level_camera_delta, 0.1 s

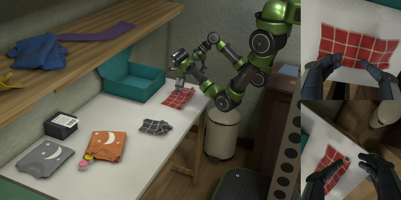R 304 944 2010, -8 100 2, 96 7 26, 36, tips 0 -27 146, 12 26 147, -12 25 147. L 202 968 1847, 0 100 1, 33 -1 94, 45, tips 0 32 146, 12 -30 147, -12 -31 147. Base. Camera 1040, 1 49 87, 100 -3 0

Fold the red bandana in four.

R501500505500499499501t500501500i500499500m500499500 L500500507499504499501t500500500i500500500m500500500 B500500500
